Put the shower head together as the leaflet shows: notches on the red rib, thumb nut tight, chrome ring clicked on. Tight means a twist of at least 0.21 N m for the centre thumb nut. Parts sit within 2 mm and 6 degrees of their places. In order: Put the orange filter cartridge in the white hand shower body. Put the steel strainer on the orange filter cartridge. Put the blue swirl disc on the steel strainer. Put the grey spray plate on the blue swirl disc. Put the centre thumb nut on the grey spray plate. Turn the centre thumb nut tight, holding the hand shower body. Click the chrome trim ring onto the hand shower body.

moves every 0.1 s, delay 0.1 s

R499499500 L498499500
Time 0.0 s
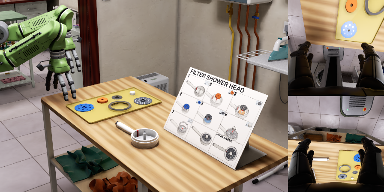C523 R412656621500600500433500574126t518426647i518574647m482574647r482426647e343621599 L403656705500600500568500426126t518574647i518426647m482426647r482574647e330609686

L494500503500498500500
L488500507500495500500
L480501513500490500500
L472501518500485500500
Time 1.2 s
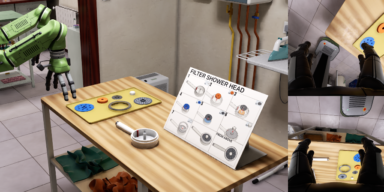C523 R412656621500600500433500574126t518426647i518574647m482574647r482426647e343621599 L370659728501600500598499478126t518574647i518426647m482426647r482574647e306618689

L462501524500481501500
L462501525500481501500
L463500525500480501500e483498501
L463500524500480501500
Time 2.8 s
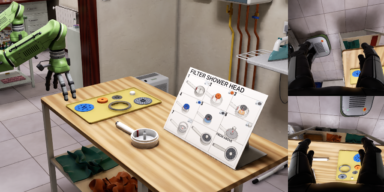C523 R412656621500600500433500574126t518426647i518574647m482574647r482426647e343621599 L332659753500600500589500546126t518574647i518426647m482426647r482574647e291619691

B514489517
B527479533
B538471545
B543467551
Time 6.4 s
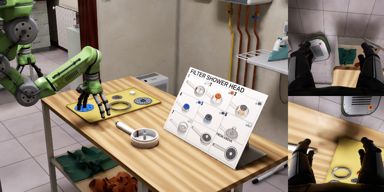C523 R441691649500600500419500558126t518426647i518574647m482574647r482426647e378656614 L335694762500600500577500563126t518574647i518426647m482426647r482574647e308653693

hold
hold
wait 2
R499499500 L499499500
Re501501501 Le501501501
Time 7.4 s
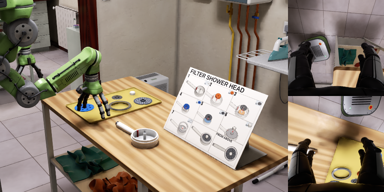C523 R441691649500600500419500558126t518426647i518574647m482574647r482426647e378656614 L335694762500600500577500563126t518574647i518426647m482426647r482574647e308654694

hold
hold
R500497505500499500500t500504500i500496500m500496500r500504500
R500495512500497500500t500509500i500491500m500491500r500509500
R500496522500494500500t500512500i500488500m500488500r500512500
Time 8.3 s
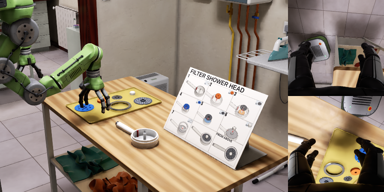C523 R441690664500600500412500547100t518441647i518557647m482557647r482443647e386655620 L335694762500600500577500563126t518574647i518426647m482426647r482574647e308654694

R500502543501488500500t500506500i500489500m500489500r500511500
R500501543501488500500t500507500i500489500m500489500r500511500
R501501543501488499500t500508500i500491500m500491500r500509500
R501501543501489499500t500508500i500496500m500496500r500504500
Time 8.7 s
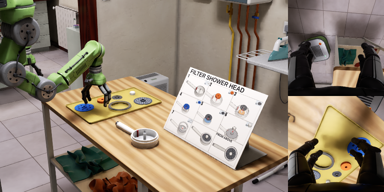C523 R441691680499600499406500533082t518448647i518546647m482546647r482454647e392655627 L335694762500600500577500563126t518574647i518426647m482426647r482574647e308654694

R501501542501489500500t500509500i500497500m500497500r500503500
R500501542501488500500t500500499i500494499m500494499r500506499
R501501542501488500500t500513499i500475495m500475495r500525495
R501501540501489500500t500501500i500500499m500500499r500501500
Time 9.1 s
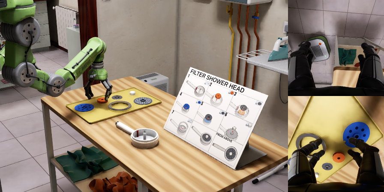C523 R441692697500600499402500518068t518457647i518540647m482540647r482460647e398655639 L335694762500600500577500563126t518574647i518426647m482426647r482574647e308654694

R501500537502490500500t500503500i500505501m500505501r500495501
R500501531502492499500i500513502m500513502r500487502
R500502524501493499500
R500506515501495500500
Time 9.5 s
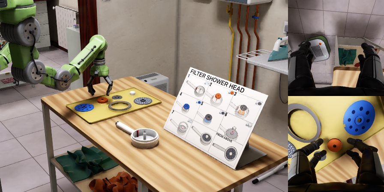C523 R441693714500600499400500502063t518460647i518539647m482539647r482462647e403652652 L335694762500600500577500563126t518574647i518426647m482426647r482574647e308654693

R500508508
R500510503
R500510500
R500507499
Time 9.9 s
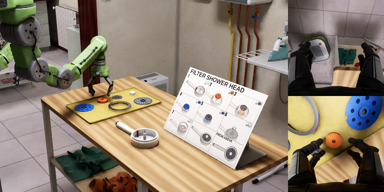C523 R441697718499600499400499499064t518460647i518540647m482540647r482460647e403654654 L335694762500600500577500563126t518574647i518426647m482426647r482574647e308654693

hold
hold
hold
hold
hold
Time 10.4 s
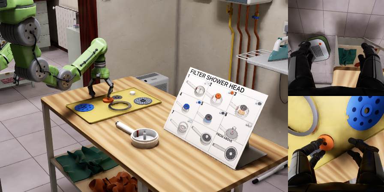C523 R441698718500600500400500499064t518460647i518540647m482540647r482460647e403654653 L335694762500600500577500563126t518574647i518426647m482426647r482574647e308654693

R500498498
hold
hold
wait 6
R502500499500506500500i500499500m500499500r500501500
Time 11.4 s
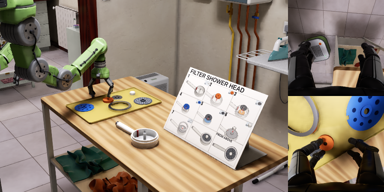C523 R442698718500600500400500499064t518460647i518540647m482540647r482460647e403654653 L335694762500600500577500563126t518574647i518426647m482426647r482574647e308654693

R505500499500514500500t500508500i500489499m500489499r500511499
R508501500500524500500t500502500i500498500m500498500r500502500
R510501500500532499500t500507499i500491499m500491499r500509499
R511501500500536499500t500499500i500503500m500503500r500497500
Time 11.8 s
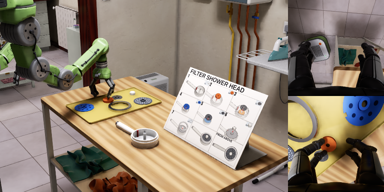C523 R445698718500600500404500529054t518464646i518534646m482534646r482466646e405654654 L335694762500600500577500563126t518574647i518426647m482426647r482574647e308654693

R512502500500537500500r500498500
R511502500500534500500
R509502500500529500500
R506506500501521500500
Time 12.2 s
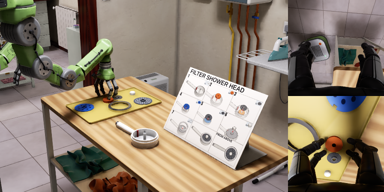C523 R449699718500600499429500570057t518464647i518536646m482536646r482464646e408654656 L335694762500600500577500563126t518574647i518426647m482426647r482574647e308654693

R503510499501512500500
R501512499500506499500
R500512499500502499500
R499508499
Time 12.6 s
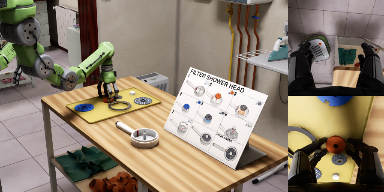C523 R450704718500600500438500578057t518463647i518537646m482537646r482464646e408656656 L335694762500600500577500563126t518574647i518426647m482426647r482574647e308654693

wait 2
Rt500503500i500498500m500498500r500503500
Rt500505500i500495500m500495500r500505500
hold
Rt500505500
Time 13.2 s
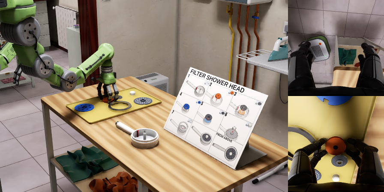C523 R450705718500600500438500578053t518467647i518535646m482534646r482465646e407656655 L335694762500600500577500563126t518574647i518426647m482426647r482574647e308654693

Rt500505500i500495500m500496500r500505500
Rt500505500m500496500r500505500
Rt500505500i500495500m500496500
Rt500500499m500501500r500505500
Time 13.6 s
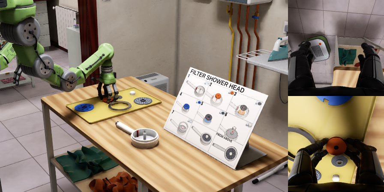C523 R450705718500600500438500578045t518472647i518532646m482531646r482468646e407656655 L335694762500600500577500563126t518574647i518426647m482426647r482574647e308654693

Rt500499500i500495500r500505500
Rr500505500
Ri500495500
Rr500505500
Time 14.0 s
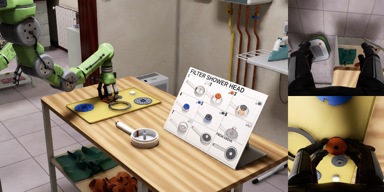C523 R450704718500600500438500578043t518471647i518529647m482532646r482471647e407656655 L335694762500600500577500563126t518574647i518426647m482426647r482574647e308654693

Ri500500501r500505500
Rt500503499i500497499m500497500r500504499
Rt500507498i500490497m500490498r500510497
Rt500512497i500484495m500484496r500516495
R499500499t500512497i500482495m500483496r500517495
R499494499i500484496
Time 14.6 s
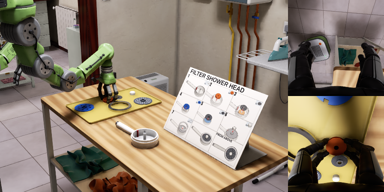C523 R450705718500600500438500578038t519474646i518527646m482529646r482473646e407656655 L335694762500600500577500563126t518574647i518426647m482426647r482574647e308654694

R500486499m500485497
R500473499
R501465496500499500500
R507464483500495500500
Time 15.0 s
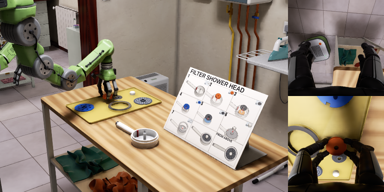C523 R450696718500600500437500578037t519474646i518527646m482529646r482473646e408654656 L335694762500600500577500563126t518574647i518426647m482426647r482574647e308654693

R515471466500490500500
R521482453499487501500
R523491448499485501500
R523497446499484500500
